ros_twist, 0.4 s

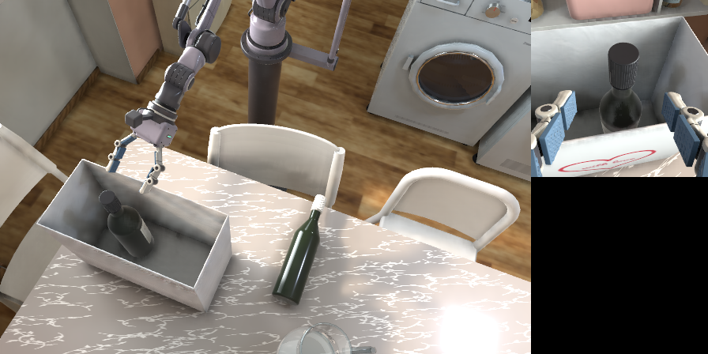R 671 -66 309, 83 -17 -53, -19 -98 0, 79. Camera 949 315 1081, -45 -13 -88, -36 93 5

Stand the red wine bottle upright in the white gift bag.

twist: {linear: {x: -0.155, y: 0.171, z: 0.034}, angular: {x: 0.03, y: 0.17, z: 0.07}}
gripper: {position: 0.079}
